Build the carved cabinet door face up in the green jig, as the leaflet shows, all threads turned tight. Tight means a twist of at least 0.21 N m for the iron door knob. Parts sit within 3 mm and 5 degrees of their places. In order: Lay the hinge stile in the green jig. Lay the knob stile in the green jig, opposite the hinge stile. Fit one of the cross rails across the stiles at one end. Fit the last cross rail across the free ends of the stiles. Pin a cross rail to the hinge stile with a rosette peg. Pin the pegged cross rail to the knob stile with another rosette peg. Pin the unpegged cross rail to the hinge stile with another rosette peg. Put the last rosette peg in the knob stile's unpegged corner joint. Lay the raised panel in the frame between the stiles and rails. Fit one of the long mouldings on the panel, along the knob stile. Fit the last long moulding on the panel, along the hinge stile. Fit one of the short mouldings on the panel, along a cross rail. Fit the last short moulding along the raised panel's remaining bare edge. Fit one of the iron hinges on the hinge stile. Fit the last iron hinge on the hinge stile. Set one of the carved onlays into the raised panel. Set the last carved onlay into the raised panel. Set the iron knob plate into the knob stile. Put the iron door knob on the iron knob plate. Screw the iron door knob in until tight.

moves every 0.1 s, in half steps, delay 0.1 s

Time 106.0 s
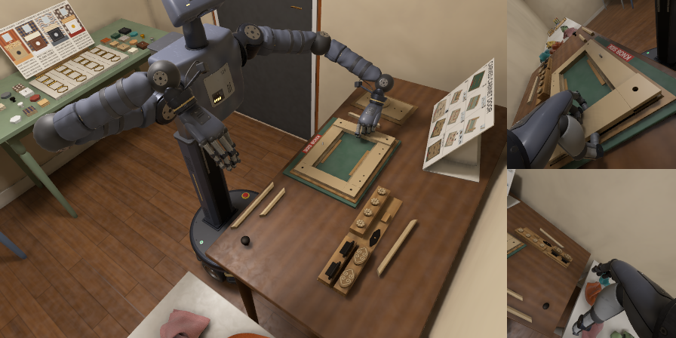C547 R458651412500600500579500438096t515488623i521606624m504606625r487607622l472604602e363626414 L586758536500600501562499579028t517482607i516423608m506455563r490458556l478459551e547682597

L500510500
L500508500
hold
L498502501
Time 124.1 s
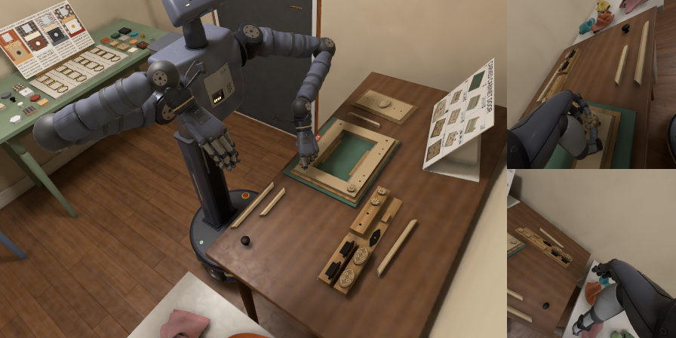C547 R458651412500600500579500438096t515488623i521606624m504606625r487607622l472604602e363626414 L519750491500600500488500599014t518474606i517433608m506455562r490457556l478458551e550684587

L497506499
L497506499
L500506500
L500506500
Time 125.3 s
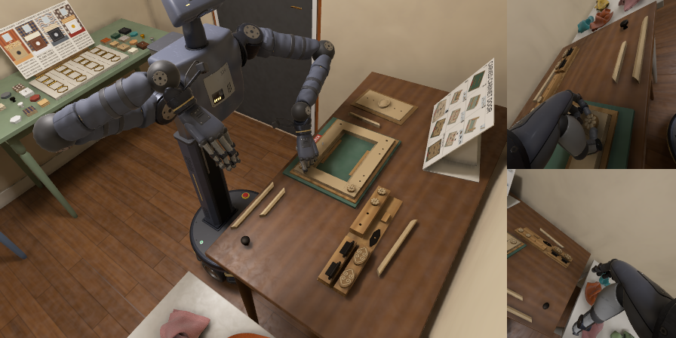C547 R458651412500600500579500438096t515488623i521606624m504606625r487607622l472604602e363626414 L518755491500600500488500599014t517474606i517433608m506455562r490457556l478458551e549687586

L501508502
L500506500501500497500
hold
hold
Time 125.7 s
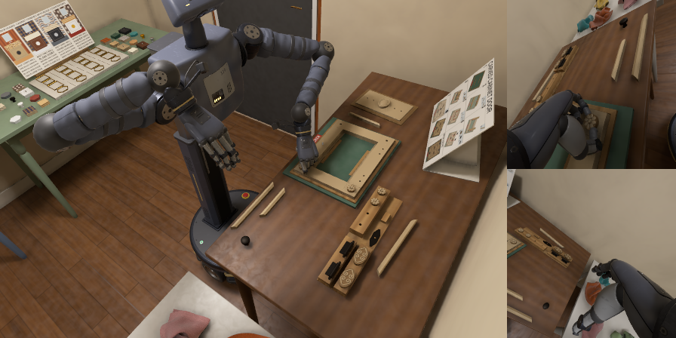C547 R458650412500600500579500438096t515488623i521606624m504606625r487607622l472604602e363626414 L519756491501600500488500599014t517474606i517433607m506455562r490457556l478458551e548687586

hold
Lt500497499i501504499
Lt500499500i500501500
L500500500t500502500i500499500
Lt500503501i500497500
Lt500504501i500497500
Lt500502500
Lt499502499i499498500
hold
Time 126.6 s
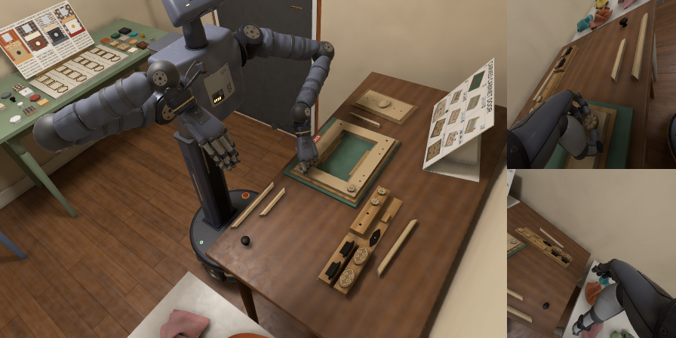C547 R458651412500600500579500438096t515488623i521606624m504606625r487607622l472604602e363626414 L519756491501600501488499599020t517478606i517430607m506455562r490457556l478458551e548687586

Lt499500499
Lt500499500
L500490500
L500474500
L513464489500494500500t500501500i499499500m500501504r500501502l500501502
L534464472500486500500i500499500m500502507r500502506l500501503
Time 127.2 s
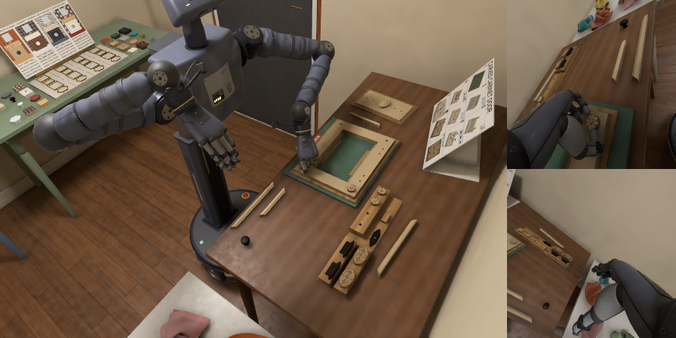C547 R458651412500600500579500438096t515488623i521606624m504606625r487607622l472604602e363626414 L519753491501600500488500599019t516477606i517429607m506455562r490457556l478458551e549685586

L556472452500478500500m500502508r500501504l501503504
L571484440500472500500m500500506r500502506l501501505e512494454
L579492434500470500500m500499505r500501505e510498449
L579496434500470500500l500500503e507502446
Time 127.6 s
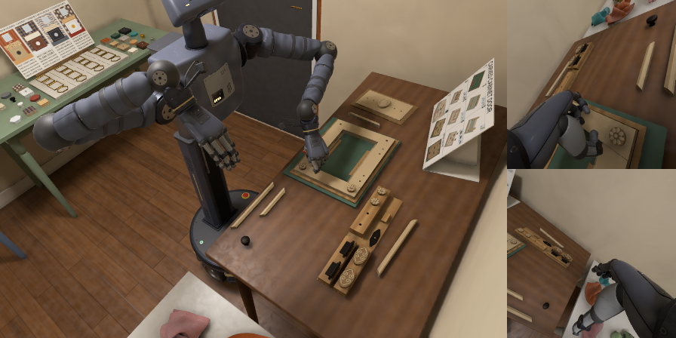C547 R458651412500600500579500438096t515488623i521606624m504606625r487607622l472604602e363626414 L531748480501600501471499596020t516478606i517428607m506457571r490459562l479461556e551684577

L579496434498468501500r500500502e503504443
L578496437499468498500m500500501r500500501l500500502e501506442
L579494434499468498500e499504436
L579494434499470498500e497502432
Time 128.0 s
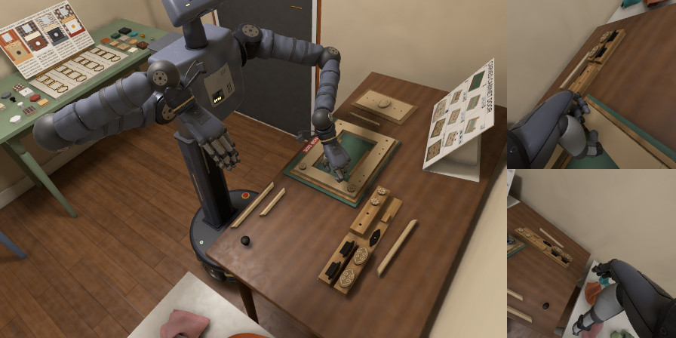C547 R458650412500600500579500438096t515488623i521606624m504606625r487607622l472604602e363626414 L548747466500600501450499587020t516478606i517428607m506456574r490460566l478461559e552685564

L579494434499470498500e494500429
L579496434499470498500e490498425
L576496438497470499500
L570496442497472499500
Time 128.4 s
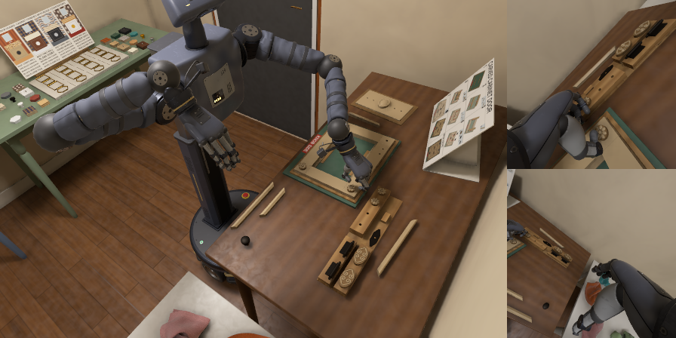C547 R458650412500600500579500438096t515488623i521606624m504606625r487607622l472604602e363626414 L565746452500600501432499573020t516478606i517428607m506456574r490460566l478461560e550685548

L556496452499476498500
L543498466499484498500
L525500482499490498500
L510500494
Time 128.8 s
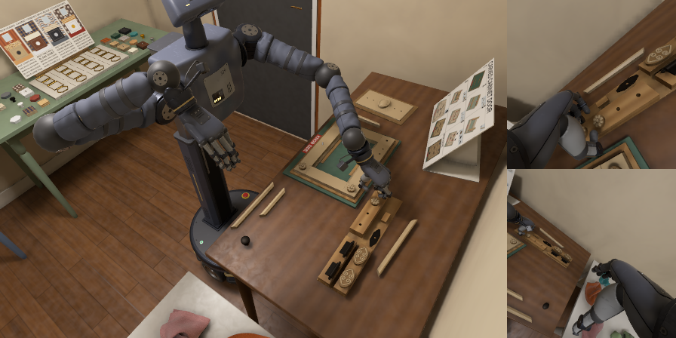C547 R458651412500600500579500438096t515488623i521606624m504606625r487607622l472604602e363626414 L576746443500600500422500562020t516478606i517428607m506456574r490460566l478461560e546685537

hold
hold
hold
L500510500
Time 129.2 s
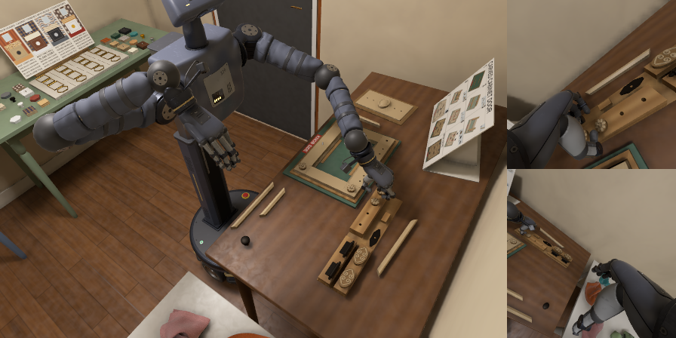C547 R458651412500600500579500439096t515488623i521606624m504606625r487607622l472604602e363626414 L577746443500600500421500561020t516478606i517428607m506456574r490460566l478461560e546685537

L500522500
L500536500
L500544500
L500540500
